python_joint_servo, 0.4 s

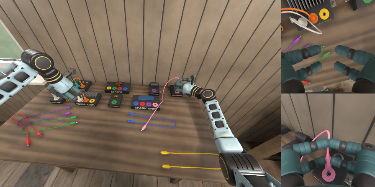R joints 36 16 -8 67 76 -40 33, 732 -188 102, 81 55 -19, 56 -83 0, 0, tips 19 -5 109, 19 6 109, -19 10 106, -19 -11 106. L joints 65 72 -51 101 84 -96 96, 488 377 146, 16 -6 -99, -34 -94 0, 21, tips 19 19 109, 19 -19 109, -19 -19 109, -19 19 109. Torso joints 642. Base. Camera 137 8 528, 73 6 -68, 8 -100 0
right.servo_j([0.627, 0.278, -0.144, 1.162, 1.322, -0.693, 0.569])
right.gripper.move(0.000)
right.move_thumb(0.019, -0.005, 0.109)
right.move_index(0.019, 0.006, 0.109)
right.move_middle(-0.019, 0.010, 0.106)
right.move_ring(-0.019, -0.011, 0.106)
left.servo_j([1.134, 1.257, -0.887, 1.761, 1.470, -1.681, 1.670])
left.gripper.move(0.021)
left.move_thumb(0.019, 0.019, 0.109)
left.move_index(0.019, -0.019, 0.109)
left.move_middle(-0.019, -0.019, 0.109)
left.move_ring(-0.019, 0.019, 0.109)
torso.move(0.642)
base.move(0.000, 0.000, 0.000)

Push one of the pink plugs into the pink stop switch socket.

right.servo_j([0.626, 0.265, -0.137, 1.133, 1.348, -0.684, 0.516])
right.move_thumb(0.019, 0.012, 0.092)
right.move_index(0.019, -0.018, 0.081)
right.move_middle(-0.019, -0.010, 0.086)
right.move_ring(-0.019, 0.010, 0.086)
left.move_index(0.019, -0.019, 0.108)
left.move_middle(-0.019, -0.019, 0.108)
